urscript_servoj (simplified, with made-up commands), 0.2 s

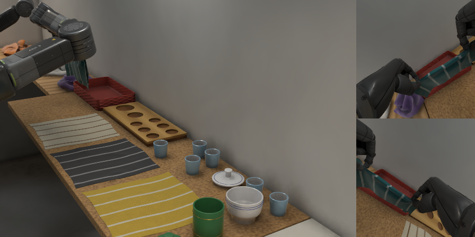R joints 116 7 -86 86 -124 91 -89, 595 61 213, 22 7 -97, 96 -20 20, 0, tips 9 40 123, 18 49 124, 6 45 63, -10 43 56, -22 42 51. L joints 93 47 -54 87 76 -71 15, 645 230 212, 15 -17 -97, -91 36 -20, 0, tips 16 -39 123, 17 -54 124, 6 -45 63, -10 -43 56, -22 -41 51. Torso joints 166. Base. Camera -380 -1375 602, 68 65 -35, 69 -72 0
right: servoj([2.0227, 0.1156, -1.5013, 1.5040, -2.1723, 1.5899, -1.5598])
right: rq_move(255)
right: set_thumb([0.009, 0.040, 0.123])
right: set_index([0.018, 0.049, 0.124])
right: set_middle([0.006, 0.045, 0.063])
right: set_ring([-0.010, 0.043, 0.056])
right: set_little([-0.022, 0.042, 0.051])
left: servoj([1.6235, 0.8215, -0.9451, 1.5141, 1.3199, -1.2369, 0.2599])
left: rq_move(255)
left: set_thumb([0.016, -0.039, 0.123])
left: set_index([0.017, -0.054, 0.124])
left: set_middle([0.006, -0.045, 0.063])
left: set_ring([-0.010, -0.043, 0.056])
left: set_little([-0.022, -0.041, 0.051])
set_torso([0.166])
set_base([0.000, 0.000, 0.0000])

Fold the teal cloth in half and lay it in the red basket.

right: servoj([2.0181, 0.1233, -1.5412, 1.4594, -2.2459, 1.5235, -1.5864])
right: set_thumb([0.018, 0.069, 0.110])
right: set_index([0.022, 0.024, 0.110])
right: set_little([-0.021, 0.042, 0.051])
left: servoj([1.6047, 0.7690, -0.9373, 1.4404, 1.2783, -1.1438, 0.2198])
left: set_thumb([0.019, -0.065, 0.111])
left: set_index([0.022, -0.028, 0.110])
left: set_middle([0.007, -0.045, 0.063])
left: set_ring([-0.010, -0.043, 0.057])
left: set_little([-0.021, -0.041, 0.051])
set_base([0.000, 0.000, 0.0001])
